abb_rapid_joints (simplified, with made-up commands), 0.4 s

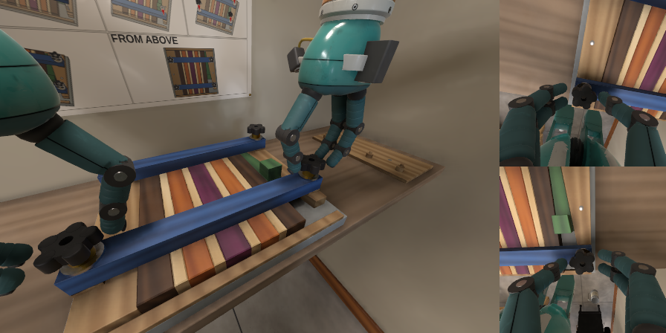R joints 65 66 -51 130 -96 94 -21, 348 -193 91, 1 4 -100, 11 -99 -4, 45, tips 0 -32 146, 12 30 147, -12 31 147. L joints 114 50 -102 128 -85 62 21, 320 76 90, 1 -1 -100, 24 -97 1, 45, tips 0 32 145, 12 -31 147, -12 -30 146. Torso joints 478. Base. Head -22 33. Camera 191 -33 211, 78 -31 -55, -37 -93 0
T_ROB_R: MoveAbsJ [65.0,66.1,-51.2,129.8,-95.7,93.7,-20.9], v10, fine, tool0;
T_ROB_R: g_MoveTo 45.3;
T_ROB_R: Set_thumb [0.0,-31.8,145.6];
T_ROB_R: Set_index [11.5,30.4,146.9];
T_ROB_R: Set_middle [-11.5,30.8,146.8];
T_ROB_L: MoveAbsJ [113.5,49.6,-102.0,127.7,-85.3,62.2,21.1], v10, fine, tool0;
T_ROB_L: g_MoveTo 45.2;
T_ROB_L: Set_thumb [0.0,31.6,145.2];
T_ROB_L: Set_index [11.5,-30.9,146.5];
T_ROB_L: Set_middle [-11.5,-30.3,146.4];
Set_torso [477.7];
Set_base [0.0,0.0,0.0];
Set_head [-21.9,33.2];

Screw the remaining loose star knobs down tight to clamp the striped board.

T_ROB_R: MoveAbsJ [66.8,66.9,-53.5,130.0,-95.2,92.3,-68.9], v30, fine, tool0;
T_ROB_R: g_MoveTo 45.1;
T_ROB_R: Set_thumb [0.0,-31.9,145.9];
T_ROB_R: Set_index [11.5,30.3,147.0];
T_ROB_R: Set_middle [-11.5,30.9,147.0];
T_ROB_L: MoveAbsJ [114.8,49.7,-103.5,128.0,-85.2,60.6,69.6], v20, fine, tool0;
T_ROB_L: g_MoveTo 45.5;
T_ROB_L: Set_thumb [0.0,31.8,145.2];
T_ROB_L: Set_index [11.5,-30.8,146.6];
T_ROB_L: Set_middle [-11.5,-30.5,146.4];
Set_base [0.0,0.1,0.0];
